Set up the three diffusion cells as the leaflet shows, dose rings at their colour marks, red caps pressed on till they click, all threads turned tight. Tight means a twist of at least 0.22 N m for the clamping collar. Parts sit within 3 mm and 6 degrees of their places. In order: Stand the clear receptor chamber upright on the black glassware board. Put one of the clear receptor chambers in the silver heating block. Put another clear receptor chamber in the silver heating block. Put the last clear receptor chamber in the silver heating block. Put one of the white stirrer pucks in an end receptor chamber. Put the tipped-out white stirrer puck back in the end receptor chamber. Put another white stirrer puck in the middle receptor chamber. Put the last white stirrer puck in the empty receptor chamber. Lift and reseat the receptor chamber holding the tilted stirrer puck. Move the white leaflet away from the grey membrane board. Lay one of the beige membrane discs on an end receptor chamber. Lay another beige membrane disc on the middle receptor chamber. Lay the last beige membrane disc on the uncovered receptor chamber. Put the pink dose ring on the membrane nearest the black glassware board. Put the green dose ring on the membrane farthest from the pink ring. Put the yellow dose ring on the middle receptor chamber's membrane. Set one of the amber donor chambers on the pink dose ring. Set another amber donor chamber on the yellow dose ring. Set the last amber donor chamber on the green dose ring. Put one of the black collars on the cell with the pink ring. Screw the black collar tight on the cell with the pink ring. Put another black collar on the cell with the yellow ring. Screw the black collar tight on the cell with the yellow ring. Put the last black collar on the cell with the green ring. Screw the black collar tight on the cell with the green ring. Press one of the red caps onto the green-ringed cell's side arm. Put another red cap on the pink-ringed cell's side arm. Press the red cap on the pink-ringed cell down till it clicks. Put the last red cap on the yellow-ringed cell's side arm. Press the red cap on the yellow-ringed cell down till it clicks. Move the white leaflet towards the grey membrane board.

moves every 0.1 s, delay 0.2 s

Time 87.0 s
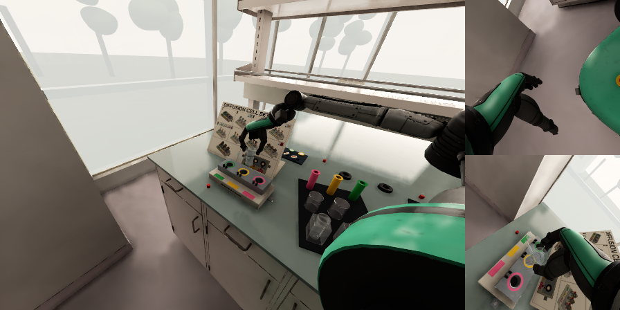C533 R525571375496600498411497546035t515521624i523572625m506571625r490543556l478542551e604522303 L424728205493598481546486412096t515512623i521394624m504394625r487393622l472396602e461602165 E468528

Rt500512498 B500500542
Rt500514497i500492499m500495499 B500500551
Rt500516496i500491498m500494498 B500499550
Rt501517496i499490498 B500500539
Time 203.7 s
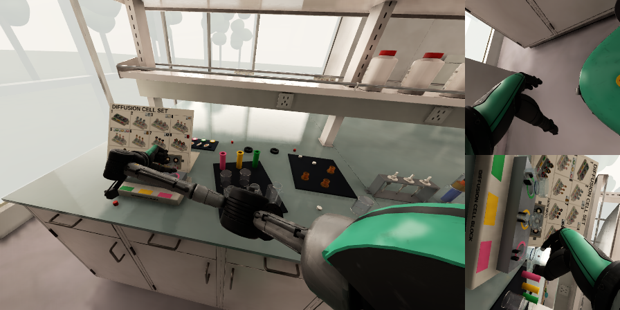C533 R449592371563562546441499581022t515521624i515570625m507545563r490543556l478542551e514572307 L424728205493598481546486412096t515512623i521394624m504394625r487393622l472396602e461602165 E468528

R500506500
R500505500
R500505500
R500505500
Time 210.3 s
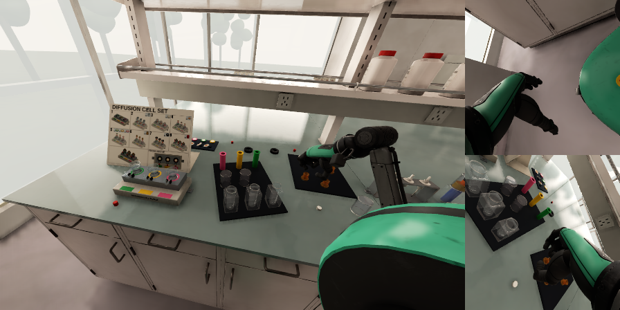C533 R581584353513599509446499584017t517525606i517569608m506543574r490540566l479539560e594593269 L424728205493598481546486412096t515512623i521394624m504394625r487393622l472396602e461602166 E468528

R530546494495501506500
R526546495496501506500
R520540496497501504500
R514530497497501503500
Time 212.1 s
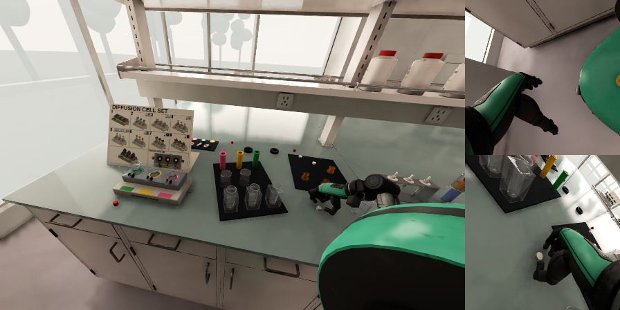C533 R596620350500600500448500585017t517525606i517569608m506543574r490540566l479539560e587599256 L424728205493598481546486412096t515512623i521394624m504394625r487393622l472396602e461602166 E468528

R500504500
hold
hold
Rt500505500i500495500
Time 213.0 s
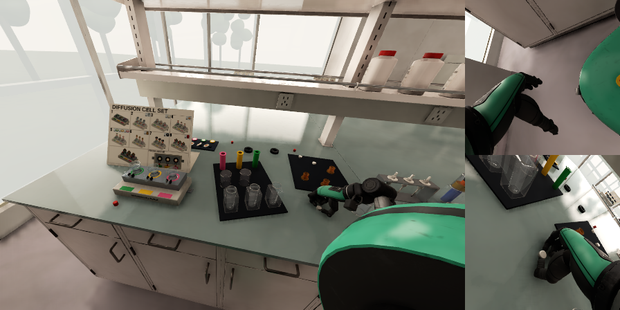C533 R596622350500600500448500585009t517529606i518564608m506543574r490540566l479539560e587600256 L424728205493598481546486412096t515512623i521394624m504394625r487393622l472396602e461602166 E468528

Rt501499500i500499500
Rt500502499i500498499m500500499r500500499l500500499
Rt500504498i500496498m500500497r500500497l500500497
Rt500505498
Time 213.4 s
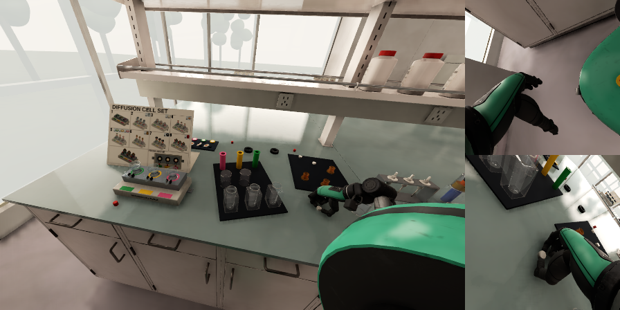C533 R596622350500600500448500585008t518529606i518561608m506543574r490540566l479539560e587600256 L424728205493598481546486412096t515512623i521394624m504394625r487393622l472396602e461602166 E468528

R500498500t500505498i501494497m500500497r500500497l501500497
R500493500m500500497r500500497
R497485500500501500500m500500497r500500497l501501498
R490477501500504500500m500500497r500500497l500500498
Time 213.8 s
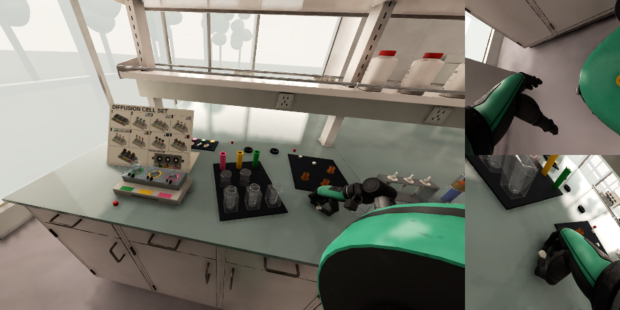C533 R596621350500600500448500585005t518532606i518561608m506544571r490540562l479539556e587600256 L424728205493598481546486412096t515512623i521394624m504394625r487393622l472396602e461602166 E468528

R480469503500506500500
R468464505500506500500m500500497r500501497l500500498
R459463506500505500500e495502516
R454466506500504500500m500500497
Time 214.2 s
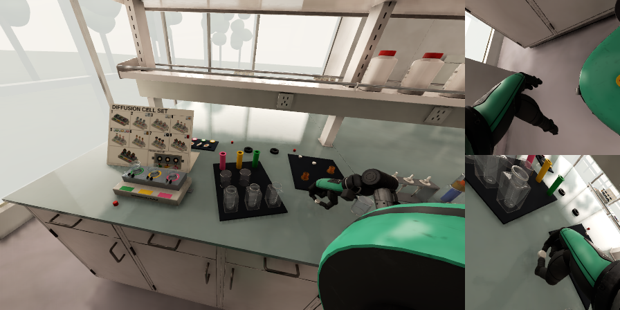C533 R588609351500600500454500589005t518532606i518561608m506544567r490540559l479539553e587599259 L424728205493598481546486412096t515512623i521394624m504394625r487393622l472396602e461602166 E468528

R451470507500504500500m500501498r499501498l500501499
R449474507500504501500
R447477508500504501500
R446480507500503500500m500501499r500502499l500501499
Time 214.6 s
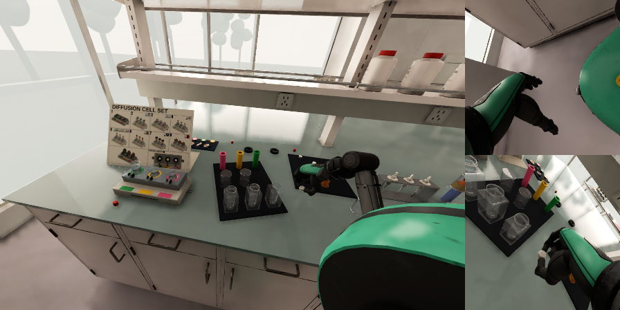C533 R571598353500600500459500591005t518532606i518561608m506544564r490542557l479540552e585600265 L424728205493598481546486412096t515512623i521394624m504394625r487393622l472396602e461602166 E468528

R445482508500503500500
R445485507500503501500
R444487508500503501500
R444489508500503501500
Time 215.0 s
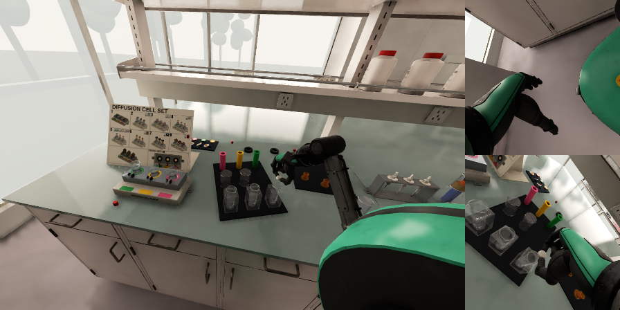C533 R546589357500600500464500593006t518532606i518561608m506545563r490543556l478541551e582597279 L424728205493598481546486412096t515512623i521394624m504394625r487393622l472396602e461602166 E468528

R443491508500503500500
R443493507500503500500
R443495507500503501500
R442497507500503501500e462496523
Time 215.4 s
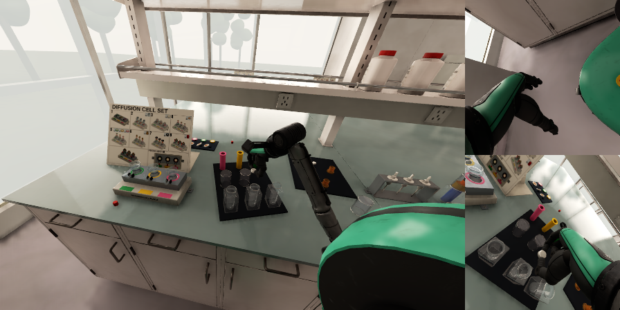C533 R523585361501600500469500595006t518532606i518561608m506545563r490543556l478541551e573594293 L424728205493598481546486412096t515512623i521394624m504394625r487393622l472396602e461602166 E468528

R442498508501502501500
R442500508501502501500
R442501507500503501500
R442502507500503501500
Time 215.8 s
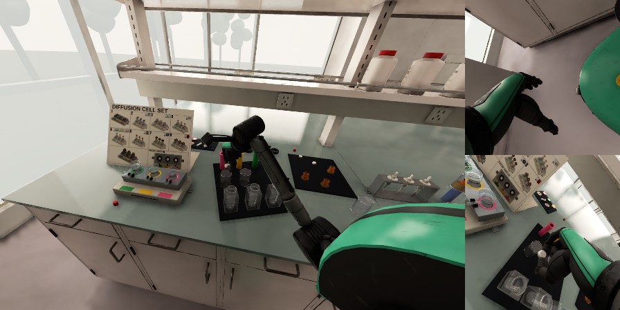C533 R502584364500600500472500596006t518532606i518561608m506545563r490543556l478541551e562592301 L424728205493598481546486412096t515512623i521394624m504394625r487393622l472396602e461602165 E468528

R442503507501503501500
R442505508501503500500
R442506507500503500500
R442505507500503501500e465478510
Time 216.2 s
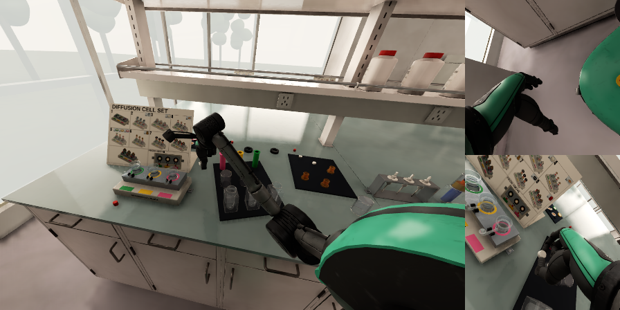C533 R478585367500600500477500597006t518532606i518561608m506545563r490543556l478541551e544588306 L424728205493598481546486412096t515512623i521394624m504394625r487393622l472396602e461602165 E468528

R448505506500504501500e475474513
R460503505501504501500e481475512
R473502503e487482507
R485500502500501501500e493489504
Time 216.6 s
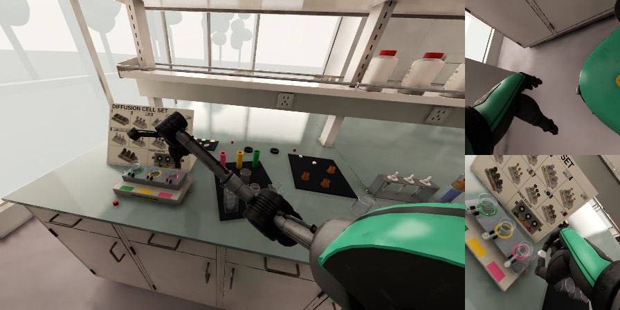C533 R456587370501600500482500598006t518532606i518561608m506545563r490543556l478541551e529578311 L424728205493598481546486412096t515512623i521394624m504394625r487393622l472396602e461602165 E468528

R493500501e497494503
hold
R500500500500500501500
R500500500
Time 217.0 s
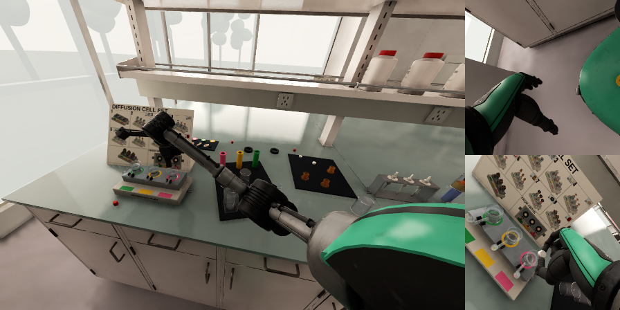C533 R450587371501600500484500599006t518532606i518561608m506545563r490543556l478541551e525573313 L424728205493598481546486412096t515512623i521394624m504394625r487393622l472396602e461602165 E468528

hold
hold
hold
R500508500e505500502
R501516500e510501503
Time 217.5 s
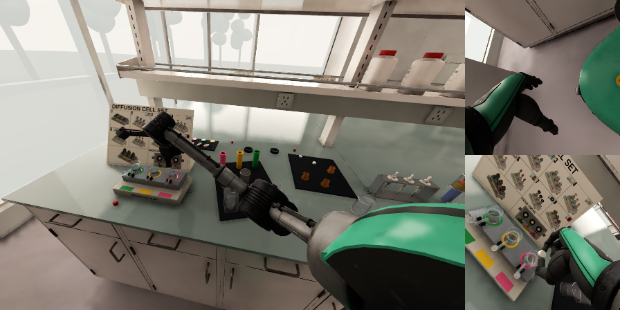C533 R450587371500600500484500599006t518532606i518561608m506545563r490543556l478541551e526573313 L424728205493598481546486412096t515512623i521394624m504394625r487393622l472396602e461602165 E468528

R502519501e510503501
R501515500500500501500
R500510500
R500506500
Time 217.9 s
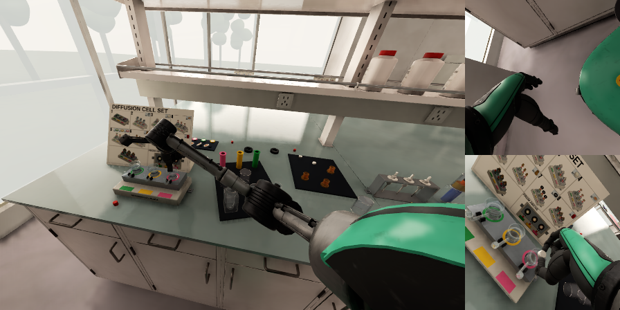C533 R450594371499600500484499599006t518532606i518561608m506545563r490543556l478541551e528574314 L424728205493598481546486412096t515512623i521394624m504394625r487393622l472396602e461602165 E468528

hold
hold
hold
hold
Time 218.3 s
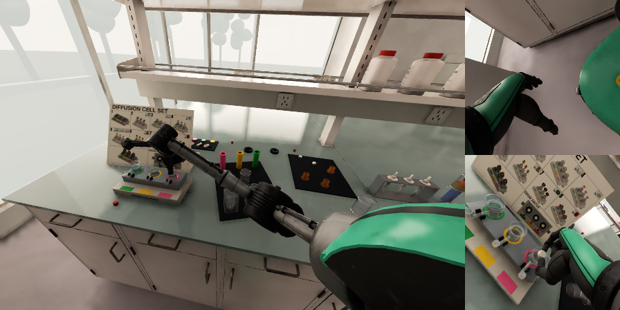C533 R450596372499600501484499599006t518532606i518561608m506545563r490543556l478541551e529575313 L424728205493598481546486412096t515512623i521394624m504394625r487393622l472396602e461602166 E468528

Rt499503498i502493497l500501500
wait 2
R500500500t500502499i500496498
Rt501500500i499500500
Rt500499500i499501500l500499500
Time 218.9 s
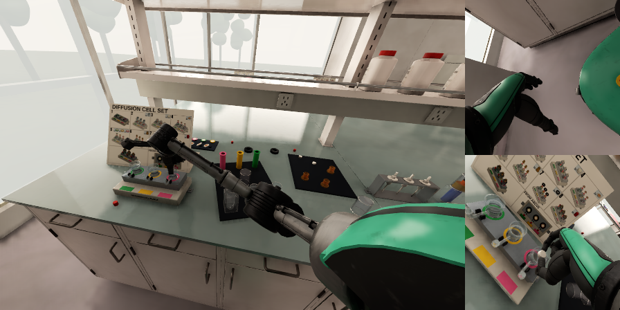C533 R450596372499600501484499599006t517532606i519561608m506545563r490544556l478542551e529575313 L424728205493598481546486412096t515512623i521394624m504394625r487393622l472396602e461602166 E468528

Rt500498500i500501499
Rt500497500i500502500
Rt500497500i500502500
Rt500495501i499505500m500499504r500498504l501499503
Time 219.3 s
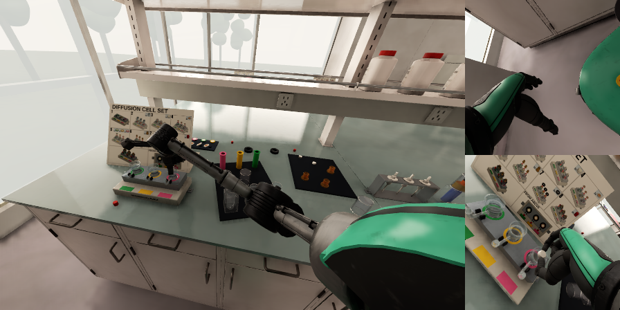C533 R450596372499600501484499599009t517530606i518563608m506545563r490544556l478541551e529575313 L424728205493598481546486412096t515512623i521394624m504394625r487393622l472396602e461602166 E468528

Rt500497500m500498507r500499504
Rm500498507r500499504l501499506
Rm500500506r500497504l500500504
R500496500m500500504r500498504l500500502
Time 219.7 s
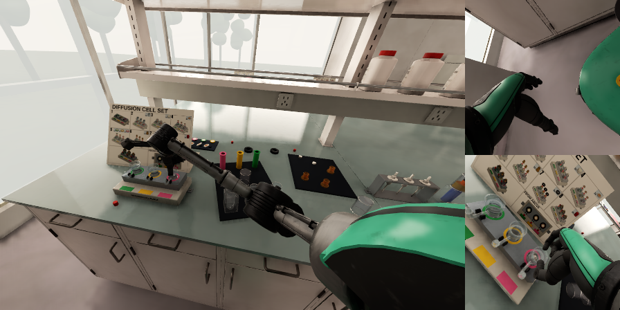C533 R450596372499600501484499599015t517526607i517568608m506544568r490542559l478540554e529575313 L424728205493598481546486412096t515512623i521394624m504394625r487393622l472396602e461602166 E468528

R500491500m500500503r500498503l500500502
R504484503500501500500m500500502r500500502
R513479509499504499500r500500502
R523479517499506499500l501500501
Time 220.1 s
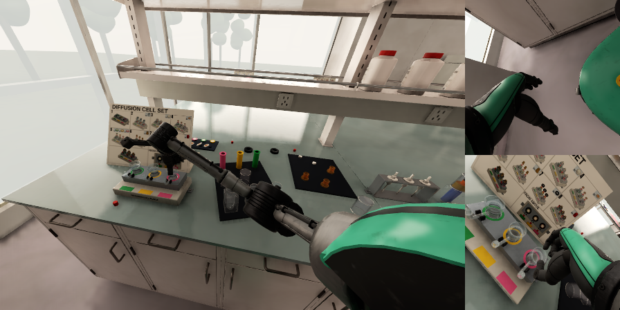C533 R450594372499600501484499599015t517526606i517568608m506543573r490540563l478540557e529574314 L424728205493598481546486412096t515512623i521394624m504394625r487393622l472396602e461602165 E468528

R531483523499507500500
R532488523499507500500r500501501
R526492519499506500500l500499501
R517495513499504499500
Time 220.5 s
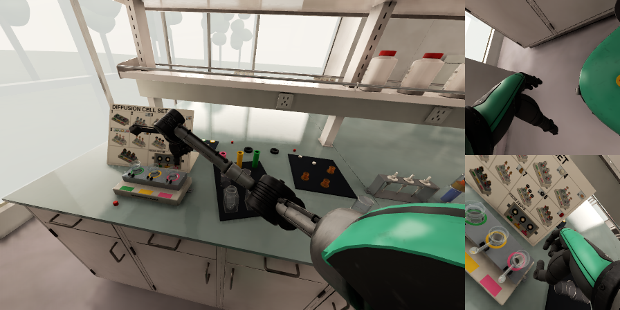C533 R459586377500600499491500600015t517526606i517568608m506543574r490540565l479540559e531571316 L424728205493598481546486412096t515512623i521394624m504394625r487393622l472396602e461602166 E468528

R510497507
R504497503500501500500
R502498501500501500500
hold
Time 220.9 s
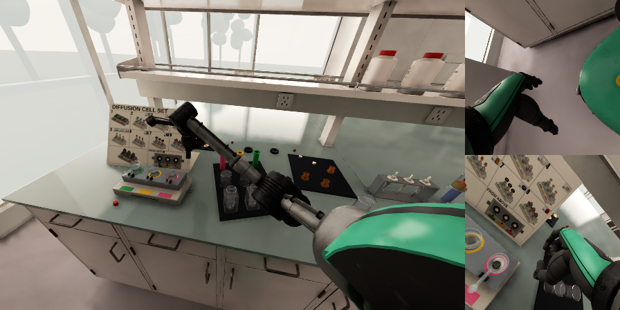C533 R467584383500600498497502600015t517526606i517568608m506543574r490540566l479539560e534569318 L424728205493598481546486412096t515512623i521394624m504394625r487393622l472396602e461602166 E468528

R500500500
hold
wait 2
R510496505t500498500i500501500
R521494510
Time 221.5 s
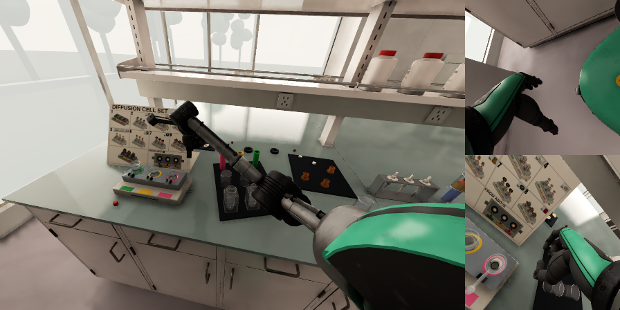C533 R467584384500600498498502600015t517526606i517568608m506543574r490540566l478539560e534569318 L424728205493598481546486412096t515512623i521394624m504394625r487393622l472396602e461602166 E468528

R535499515i500501500e526502504
R543506517e534505503
R548509518
R549509517500501500500
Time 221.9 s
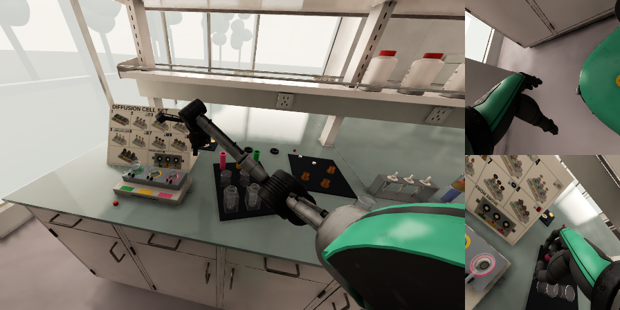C533 R477583388500600498498502600017t517524606i517569608m506543574r490540566l478539560e544570319 L424728205493598481546486412096t515512623i521394624m504394625r487393622l472396602e461602166 E468528

R549509516
R550508514
R551506512
R551504511501500500500
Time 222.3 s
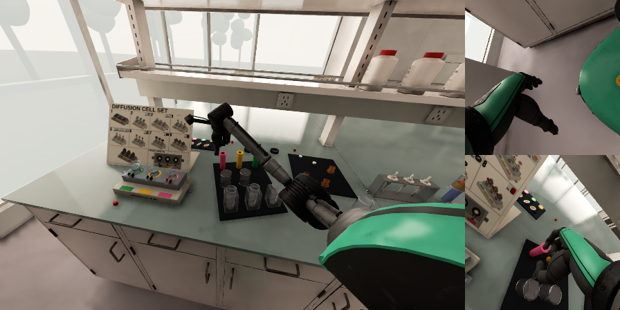C533 R498587395500600498499502600018t517524606i517569608m506543574r490540566l478539560e558572318 L424728205493598481546486412096t515512623i521394624m504394625r487393622l472396602e461602165 E468528

R552502510
R550501509
R541500506
R530499505
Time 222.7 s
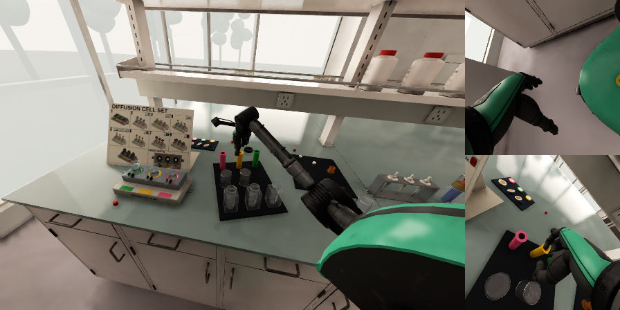C533 R516588398500600499499501600018t517524606i517569608m506543574r490540566l478539560e569573315 L424728205493598481546486412096t515512623i521394624m504394625r487393622l472396602e461602165 E468528

R516499503
hold
hold
hold
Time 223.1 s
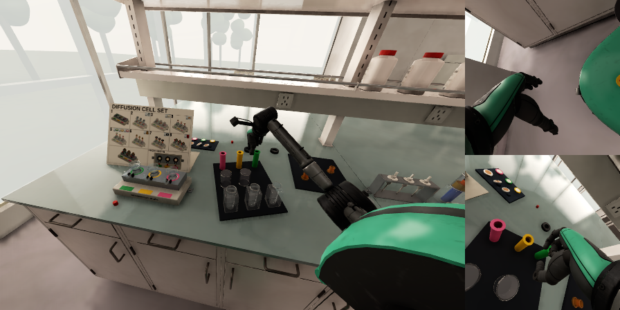C533 R530588400500600499499501600018t517524606i517569608m506543574r490540566l478539560e577572313 L424728205493598481546486412096t515512623i521394624m504394625r487393622l472396602e461602165 E468528

B499498500
B496492500
B493484500
B489475500
